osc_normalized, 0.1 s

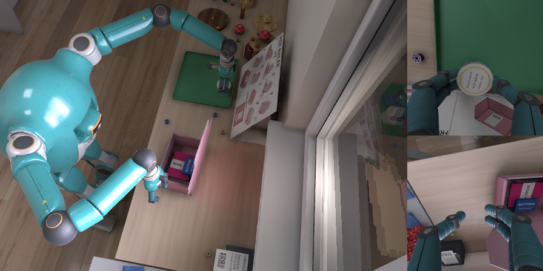R 487 -188 977, 13 0 -99, 3 100 1, 34, tips 0 -26 145, 12 25 147, -12 25 146. L 594 425 883, 0 0 -100, -14 99 0, 54, tips 0 37 145, 12 -34 146, -12 -34 146. Base. Camera 725 -656 2234, -10 50 -86, 97 24 3

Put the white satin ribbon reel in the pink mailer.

[0.000, 0.000, 0.000, 0.000, 0.000, 0.000, 0.45, 0.000, 0.000, 0.000, 0.000, 0.000, 0.000, 0.000, 0.000, 0.000, -0.030, -0.057, 0.050, 0.000, 0.000, 0.000, 0.39, 0.000, 0.000, 0.000, 0.000, 0.000, 0.000, 0.000, 0.000, 0.000, 0.000, 0.000, 0.000]
